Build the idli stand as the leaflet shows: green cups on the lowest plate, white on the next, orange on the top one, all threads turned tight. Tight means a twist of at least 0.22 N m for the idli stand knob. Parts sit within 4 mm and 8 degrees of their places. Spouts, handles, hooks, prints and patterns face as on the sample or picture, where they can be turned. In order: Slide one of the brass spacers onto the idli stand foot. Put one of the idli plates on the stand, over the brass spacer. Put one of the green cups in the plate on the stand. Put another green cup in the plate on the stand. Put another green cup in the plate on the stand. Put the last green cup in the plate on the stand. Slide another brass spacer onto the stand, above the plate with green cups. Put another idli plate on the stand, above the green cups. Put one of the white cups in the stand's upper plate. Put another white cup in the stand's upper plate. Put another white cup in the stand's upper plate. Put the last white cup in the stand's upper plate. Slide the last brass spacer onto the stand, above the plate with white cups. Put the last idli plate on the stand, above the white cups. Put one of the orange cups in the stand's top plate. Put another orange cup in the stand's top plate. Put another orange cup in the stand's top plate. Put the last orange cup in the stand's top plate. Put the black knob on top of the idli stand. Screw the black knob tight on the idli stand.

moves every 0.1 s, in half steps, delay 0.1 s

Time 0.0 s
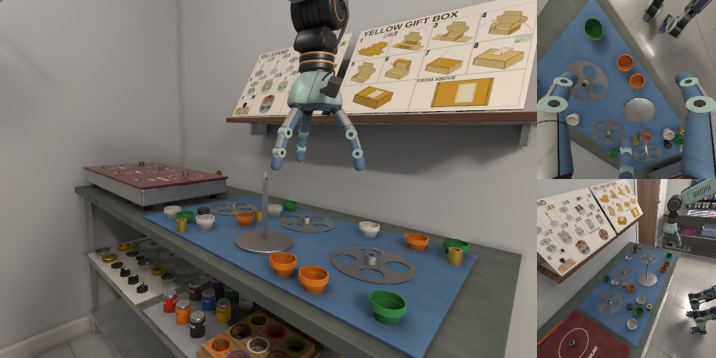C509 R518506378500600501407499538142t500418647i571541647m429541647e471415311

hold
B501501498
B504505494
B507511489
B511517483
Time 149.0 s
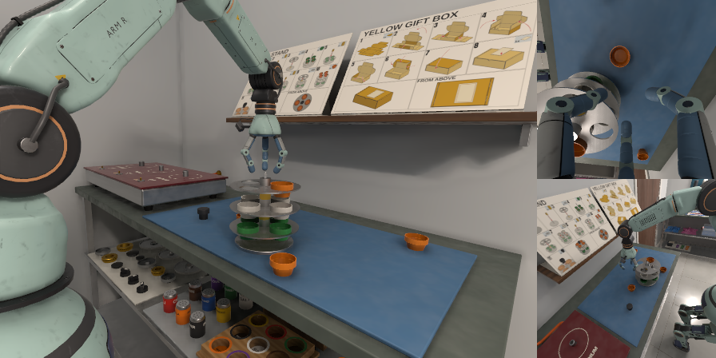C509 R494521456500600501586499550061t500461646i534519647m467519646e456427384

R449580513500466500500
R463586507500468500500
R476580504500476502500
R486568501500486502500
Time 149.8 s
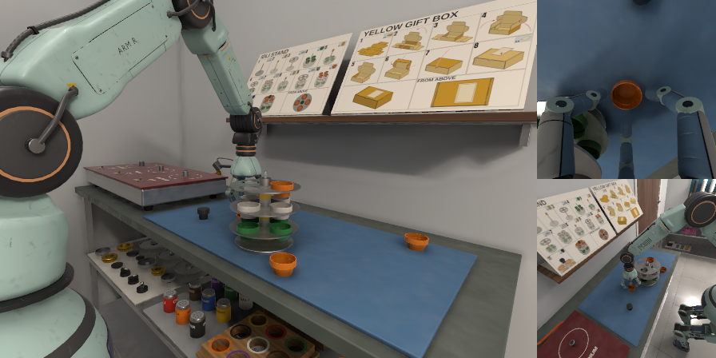C509 R482550459500600500567500574061t500461646i534519647m467519646e455436394

hold
hold
R500506500
R500512500
R500520498
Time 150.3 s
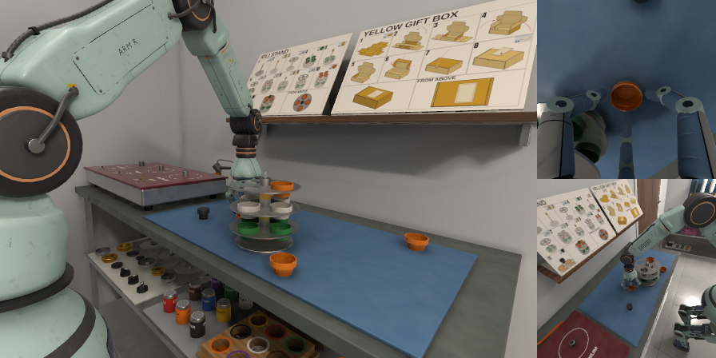C509 R482551459500600501567499574061t500461646i534519647m467519646e455436394

R498524498500498502500
R500520500
R500514502
R500508500
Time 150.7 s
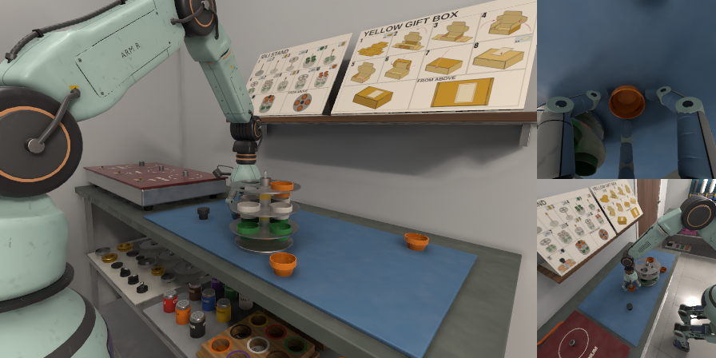C509 R482555458499600501567500575061t500461646i534519647m467519646e456438396

hold
hold
hold
Rt500504501i495498500m504498501
hold
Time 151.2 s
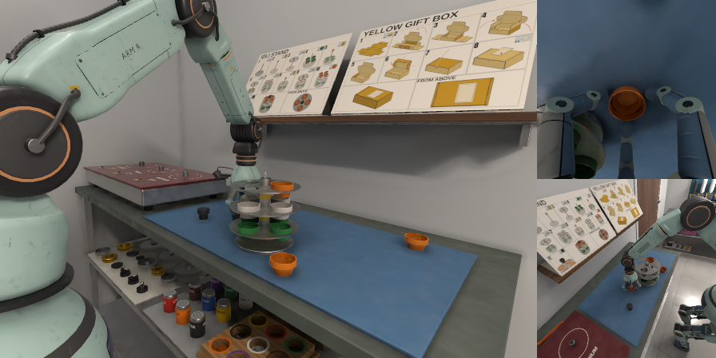C509 R482556458499600501567500574061t500462646i534519647m467519646e456439396

Rt500504500i495497500m504498500
Rt500506500i495497500m505497500
Ri495497500m506497500
Rt500502499i497498499m504498499
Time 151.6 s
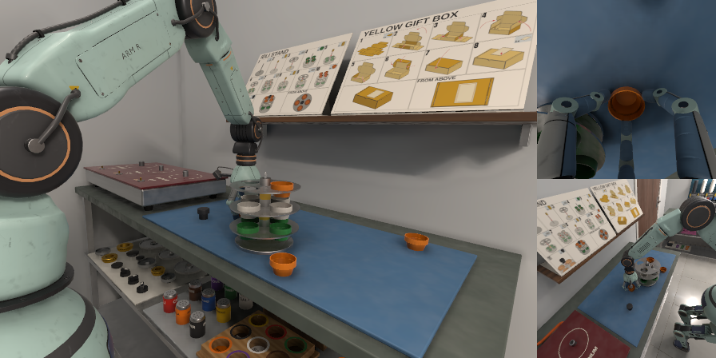C509 R482556458499600501567500574051t500466647i529517647m471517647e456439396

Rt500505498i492496497m508496497
Rt500508497i488493495m512493495
R500494500t500509497
R500482500
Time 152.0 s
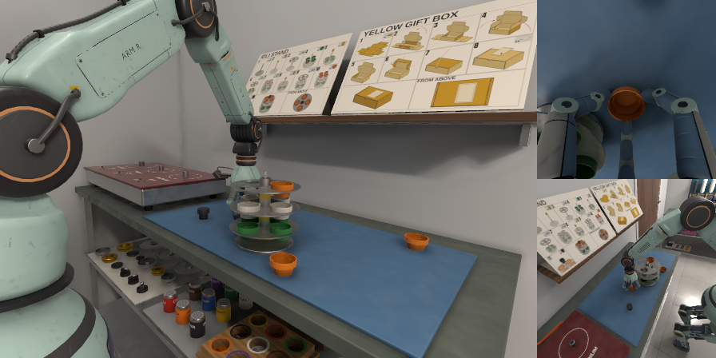C509 R482556458499600501567500574049t500467647i528516647m472516647e456439396

R500464500
R500446500
R500428498
R500414496500498500500
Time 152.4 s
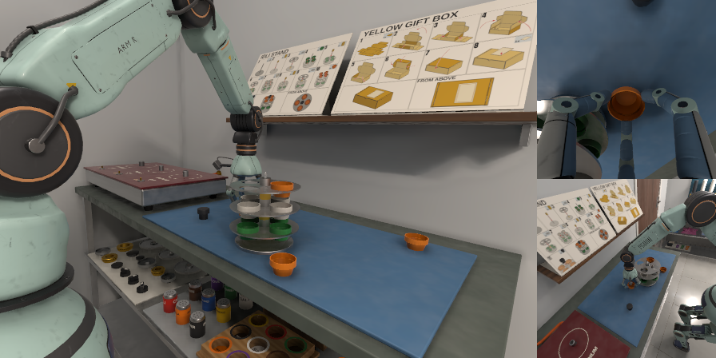C509 R482546458499600501567500575049t500467646i528516646m472516647e455435394

R501404492
R503404488500498500500
R504406482
R507412471498498500500
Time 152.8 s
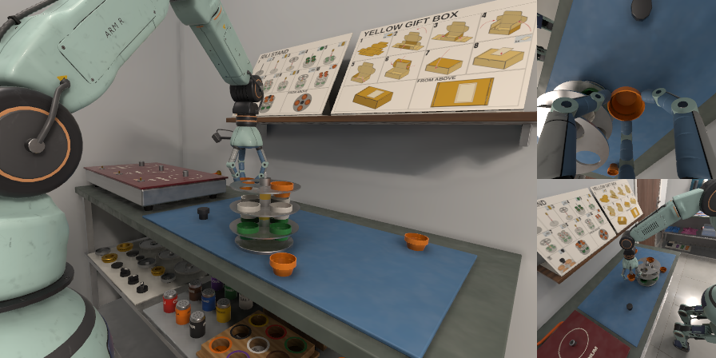C509 R482526456500600501565499576049t500467646i528516646m472516647e451427385

R510428453498496500500
R514456432
R515484424500498500500
R515502426
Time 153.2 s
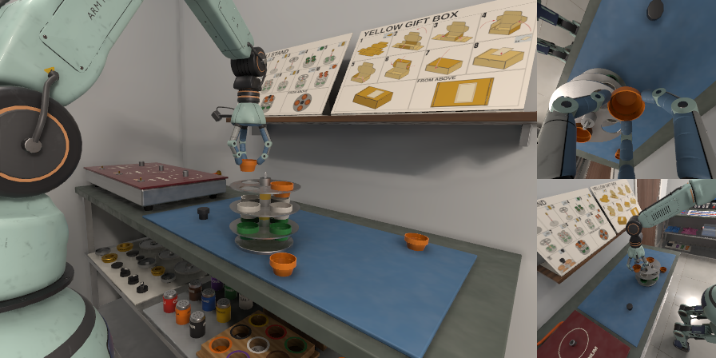C509 R485513444500600501564499577049t500467646i528516646m472516647e448418374

R513510443
R507514467
R505514484i488495496m510493496
hold
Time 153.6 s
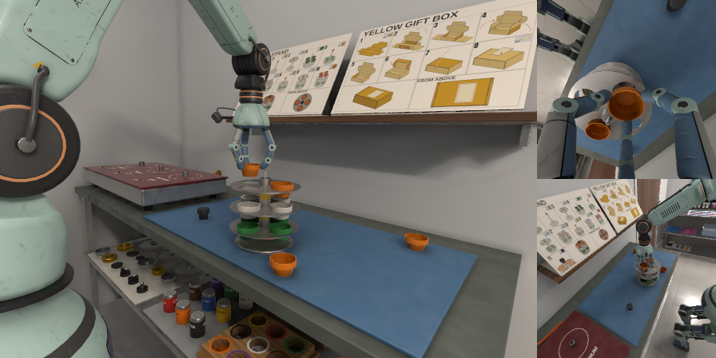C509 R487515433500600501564499577049t500467646i528516646m472516647e447414366

hold
hold
R500508500498498502500
R502516500
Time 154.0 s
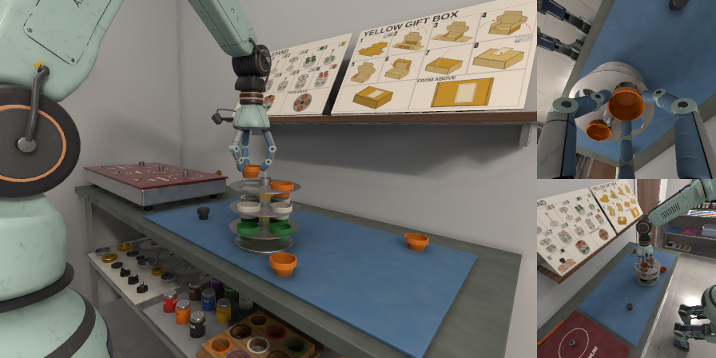C509 R487516433499600501564500577049t500467646i528516646m471516647e447414366

R502524500
R500530500
R500526500
R500518500
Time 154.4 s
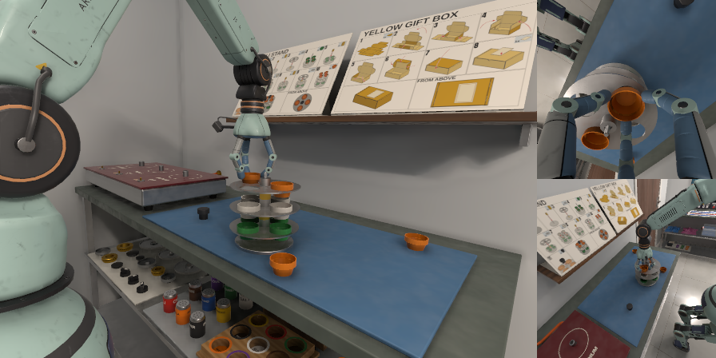C509 R487521433499600500563501578049t500467646i528516646m471516647e449416369

hold
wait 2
Rt500504499i494497498m506497498
R500498500t500501500i499500500m501500500
Rt500498500i502501500m498501500
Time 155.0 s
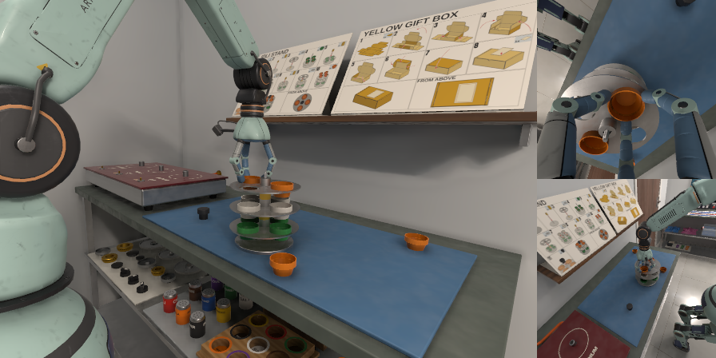C509 R487523433499600500563501578050t500467646i528516646m471516647e449416369

R500496500t500496500i503502500m497502500
R500488500t500495500i504502500m496502500
R500476498t500497500
R503452492500498500500i503501500
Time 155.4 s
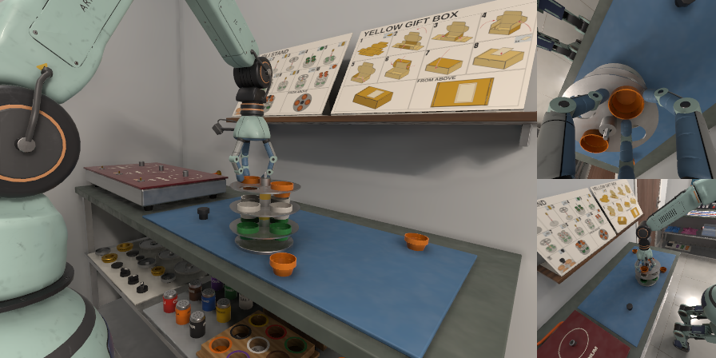C509 R487522433499600500563501578057t500463646i531518647m468518647e449416369

R509432483500494500500m499501500
R519428460500484500500t500499500
R526438435500476500500
R535464417500474500500
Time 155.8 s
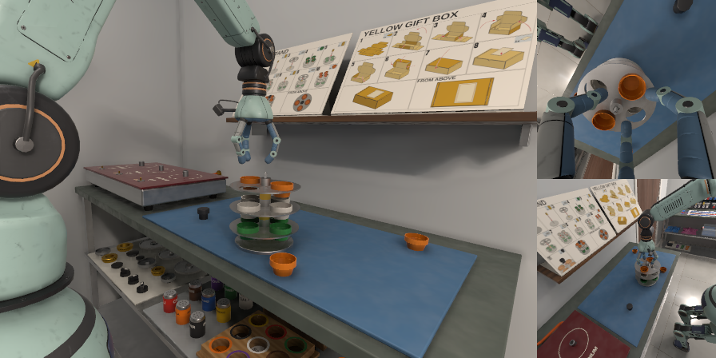C509 R489509428499600501558500581061t500462646i533519647m466519647e445412362

R542490408500472500500
R542516408498470500500
R540536410498470498500
R535554419500470498500
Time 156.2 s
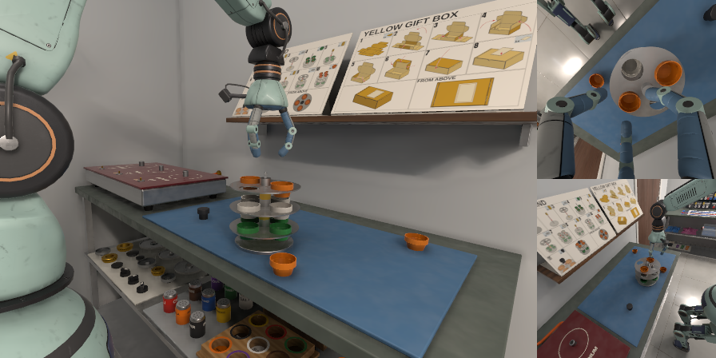C509 R497505409498600501539500592062t500461646i534519647m466519647e442409352

R532566427500472500500
R527580439498472498500
R524590450498470498500
R517598460498470498500
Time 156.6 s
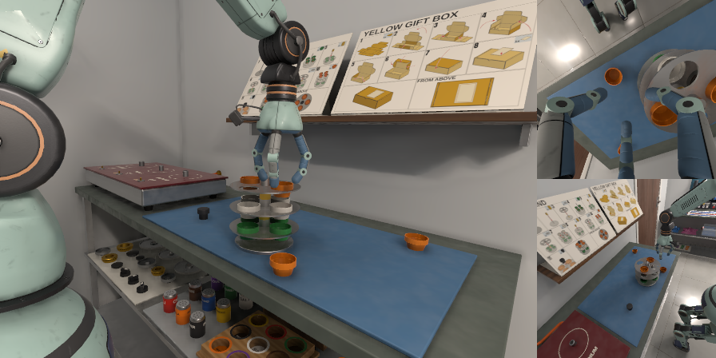C509 R504519393499600501518499598062t500461646i534519647m466519647e445409352

R512598473500474498500
R507588483500480498500
R503576492500486498500
R502556496500492500500
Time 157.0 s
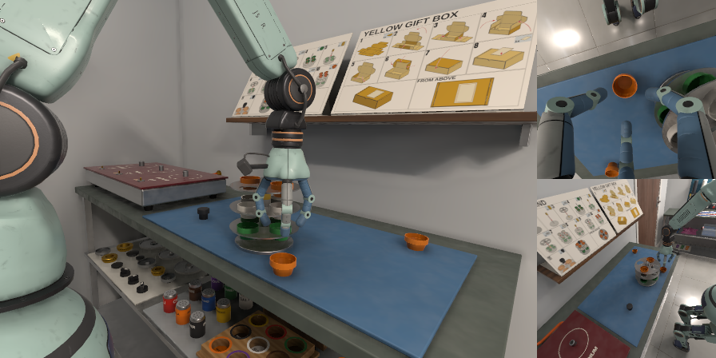C509 R507541386499600501498499600062t500461646i534519647m466519647e456414357

R500540498
R500520500
hold
hold
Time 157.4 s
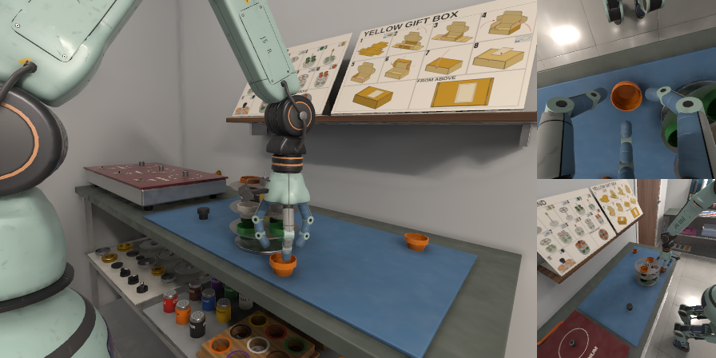C509 R507550385499600500495500600062t500461646i534519647m466519647e462418361

R500506500500500498500
R500514500
R500520500
R500524500
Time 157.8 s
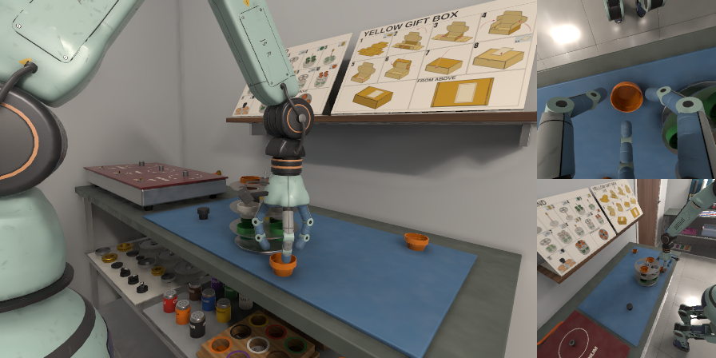C509 R507551385500600500495500600062t500461646i534519647m466519647e462419361

R498522500
R500514500
R500508500
hold
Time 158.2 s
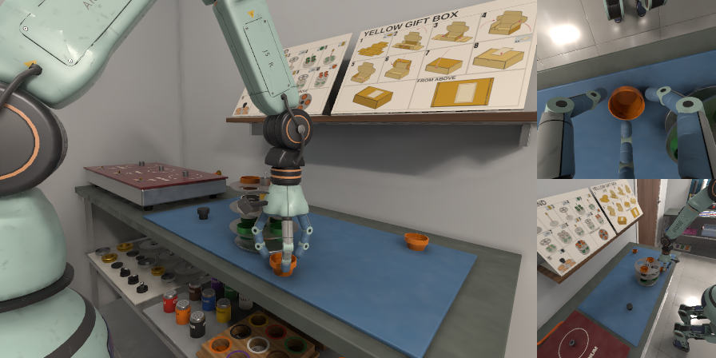C509 R507556385500600500495500600062t500461646i534519647m466519647e465421363

hold
hold
Rt500505500i496498500m505498500
hold
Rt500505500i496498500m505497500
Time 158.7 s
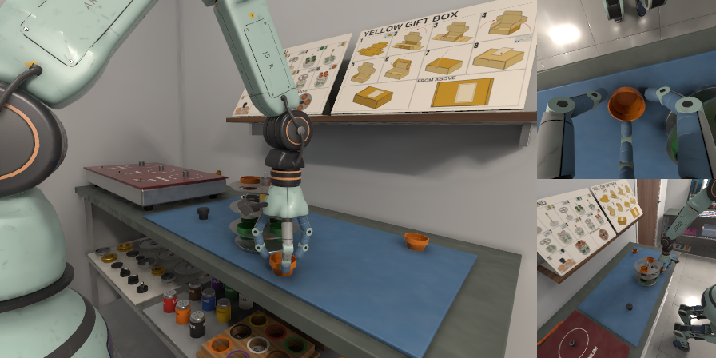C509 R507556385500600500495500600058t500463646i532518647m468518647e465421363

Rt500505500i496498500m504497500
Rt500505500i496498500m504497500
Rt500501500i499499500m502499500
Rt500504499i495496498m506496498
Rt500507497i490494496m510494496
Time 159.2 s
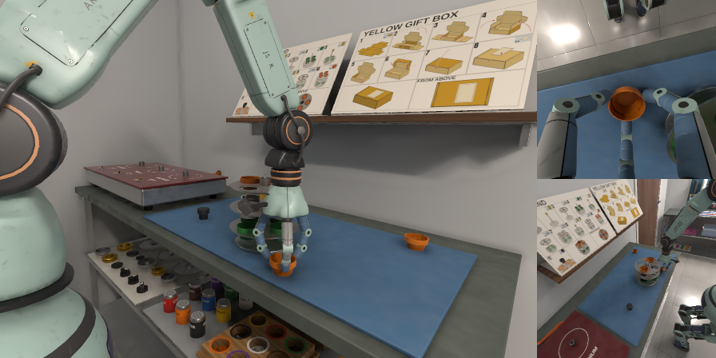C509 R507556385500600500495500600051t500467647i529517647m471517647e465421363

Rt500509497i488493496m512493495
hold
R500492500
R500478500
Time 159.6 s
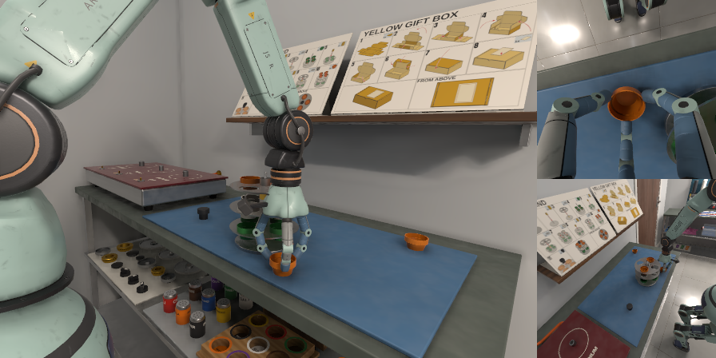C509 R507556385500600500495500600049t500468646i528516646m473516646e465421363

R500460500
R500440502500502498500
R501422506500506500500
R499406510500508500500
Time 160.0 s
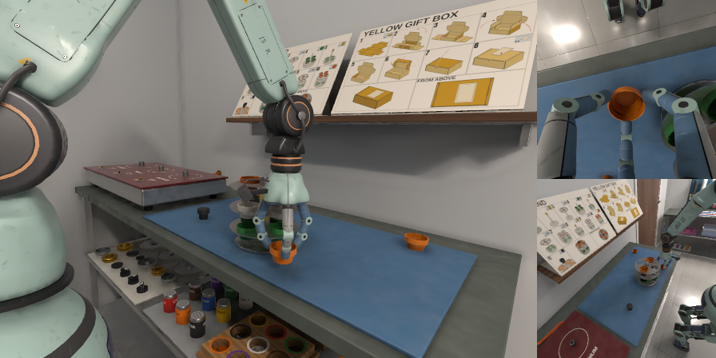C509 R507548385501600500496500600049t500468646i528516646m473516646e460417360

R499398516500510500500
R500398524500512500500
R501402534500512502500
R500408544500512502500
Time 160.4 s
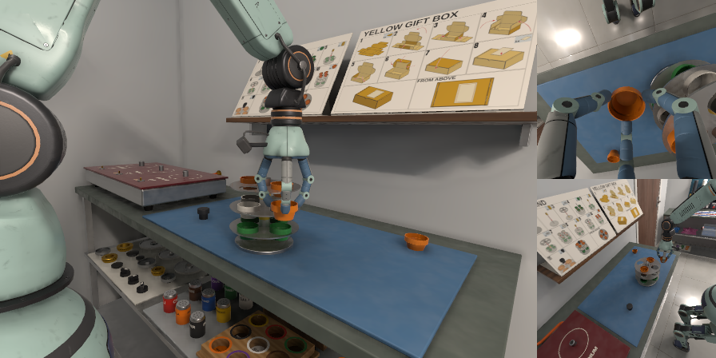C509 R507526389501600501503499600049t500468646i528516646m473516646e448410353

R499414558500512500500
R498428572500512500500
R498448585500512502500
R497468597500512502500
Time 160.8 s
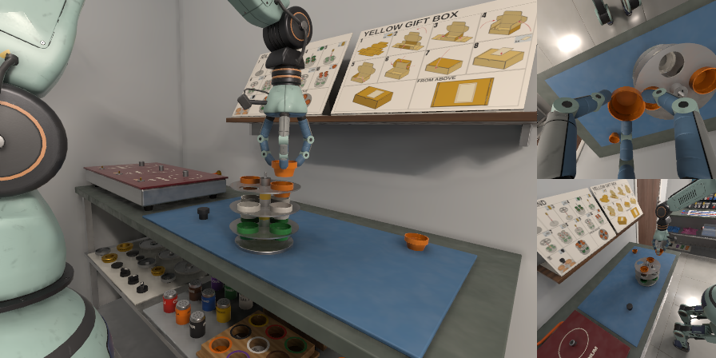C509 R506507401501600501512499599048t500468646i528516646m473516646e444409352

R497492603500512500500
R497514603502512500500
R498534591502510500500
R498552568502508500500
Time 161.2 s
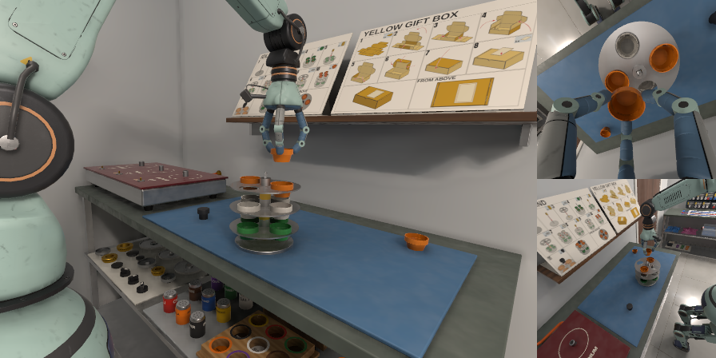C509 R506504423500600500521500598048t500468646i528516646m473516646e451414363

R500554540
R500540518
R500524504
R500510500
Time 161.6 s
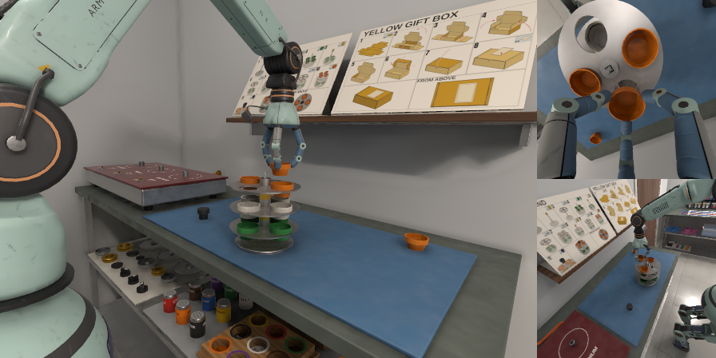C509 R506514434500600500525500597048t500468646i528516646m473516646e455420371

hold
hold
R500506500498500502500
R500514500
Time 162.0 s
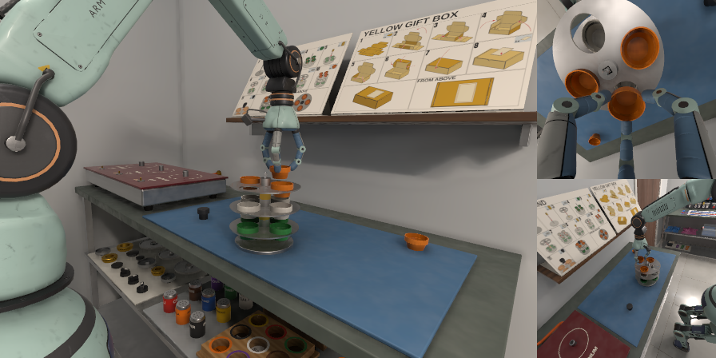C509 R506516434500600501525499597048t500468646i528516646m473516646e456420371

R500524502498500502500
R500530500
R500528500
R500518500
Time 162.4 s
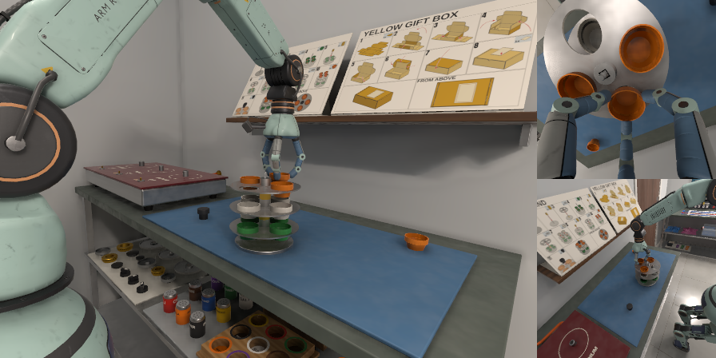C509 R506521434499600499525501597048t500468646i528516646m473516646e457422373

R500510500
hold
R500500500
hold
Rt500507498i492496498m508495498
Rt500502499i497498499m503498499
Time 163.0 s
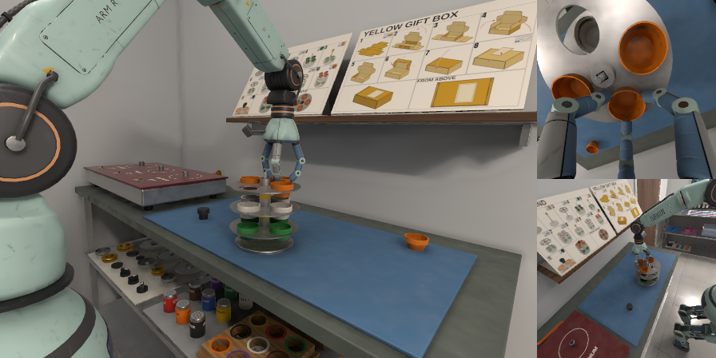C509 R506523434499600499525501597048t500468646i528516646m473516646e458422374

R500498500t500499500i501500500m499501500
R500496500t500497500i503501500m497502500
R500496500t500496500i504502500m496502500
R500490500i503502500
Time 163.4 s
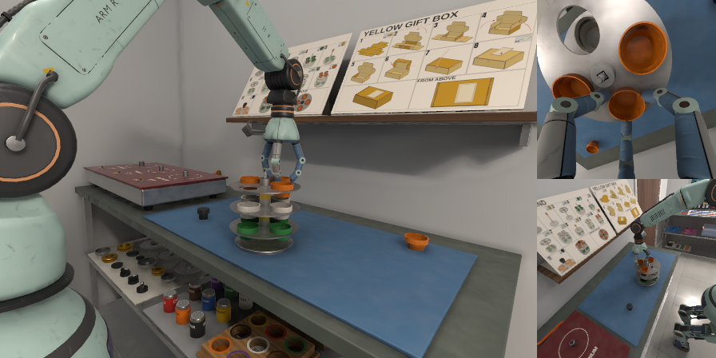C509 R506523434499600499525501597052t500466646i530517646m471517647e458422374

R504480498m498501500
R524470494502504500500t500499500m499501500
R545468490502508500500t500499500m499501500
R567480484506516499500
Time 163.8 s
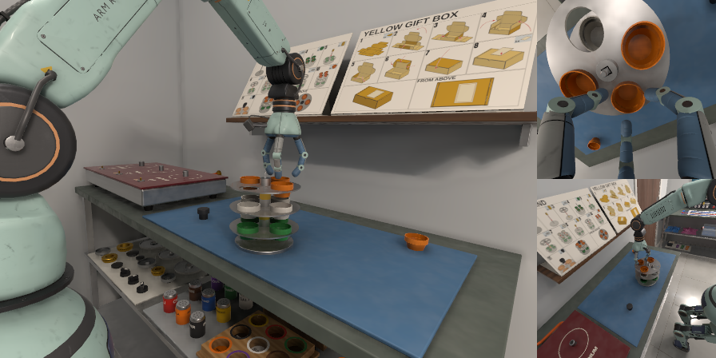C509 R508518433499600500526500597059t500462646i533519646m468518647e458421373

R585498480510526497500
R586510478510532497500
R582518479510534499500
R581522481512534499500
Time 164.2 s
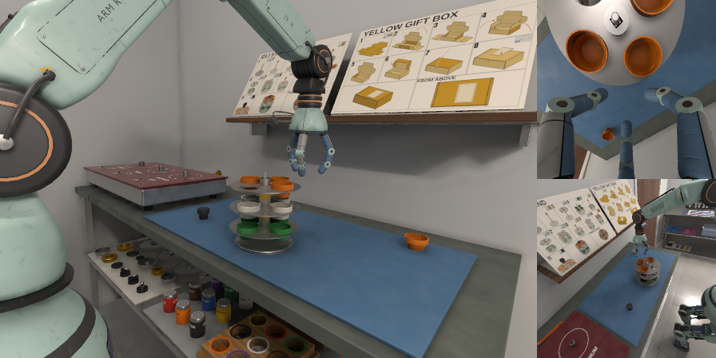C509 R525517429500600506543495590060t500462646i533519646m467519647e464424372

R579524481512532497500
R581528481512532499500
R579530481514534501500
R579532481514534501500
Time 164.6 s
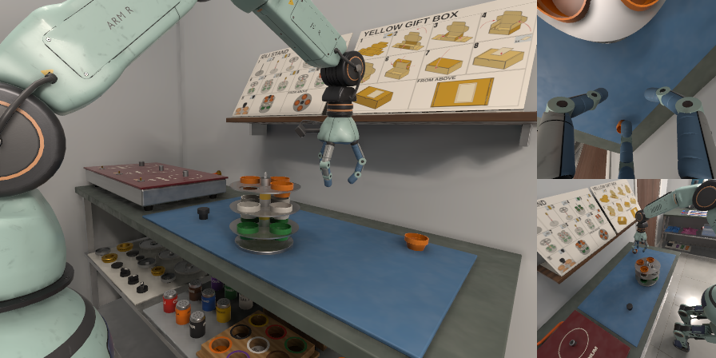C509 R542522425503599514564487576060t500462646i533519646m467519647e474430371

R577532481512532501500
R577534481512532503500
R575536481514532503500
R575538481514532503500
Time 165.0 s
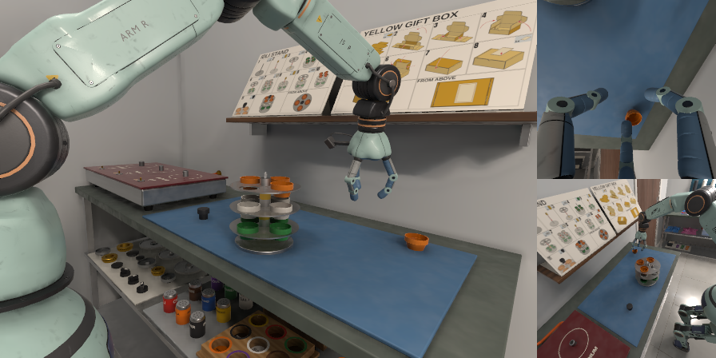C509 R560529421505597523581483556060t500462646i533519646m467519647e484438369

R575540481514532503500
R573544481512532505500
R575548481512532505500
R569546484510524503500
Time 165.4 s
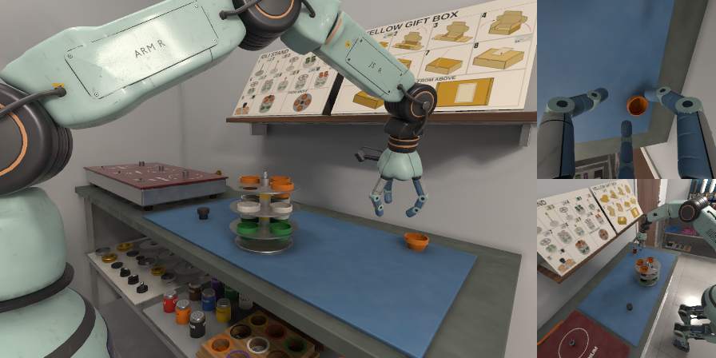C509 R576538417508595531593481533060t500462646i533519646m467519647e495450367

R557542487508514501500
R541534490504508502500
R524522494502502500500
R512510497
